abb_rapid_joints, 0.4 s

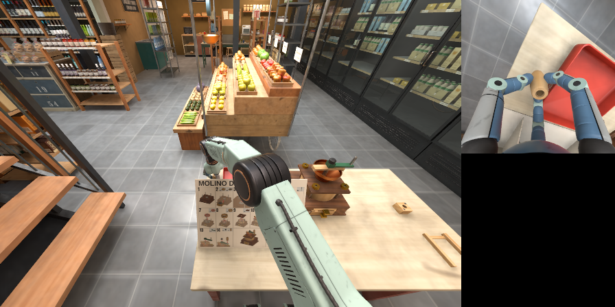R joints -26 53 57 -10 53 121, 606 296 64, 16 1 -99, 0 -100 -1, 22, tips 0 -18 145, 17 10 146, -18 11 146. Torso joints 222. Base. Head 0 41. Camera 60 210 717, 75 0 -66, 0 -100 0
MoveAbsJ [-26.4,53.4,56.6,-9.9,53.2,121.3], vmax, fine, tool0;
g_MoveTo 22.3;
Set_thumb [0.0,-17.6,145.4];
Set_index [16.5,9.9,145.5];
Set_middle [-17.7,10.6,145.6];
Set_torso [221.6];
Set_base [0.0,0.0,0.0];
Set_head [-0.1,41.4];

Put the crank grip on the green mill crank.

MoveAbsJ [-21.9,42.3,66.9,-8.1,53.6,116.3], vmax, fine, tool0;
g_MoveTo 7.3;
Set_thumb [0.0,7.4,130.4];
Set_index [-15.4,-9.1,120.6];
Set_middle [14.3,-8.4,121.6];
Set_base [-0.1,-0.1,0.0];
